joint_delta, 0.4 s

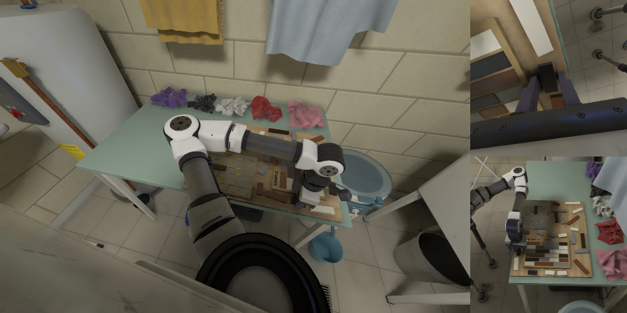R joints -49 95 88 139 86 88 2, 541 -111 810, 0 0 -100, -100 3 0, 32. Torso joints 533. Base. Camera 244 24 1322, 62 20 -76, 31 -95 0

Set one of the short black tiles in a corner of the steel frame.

R500500500500500500500468 B500500500
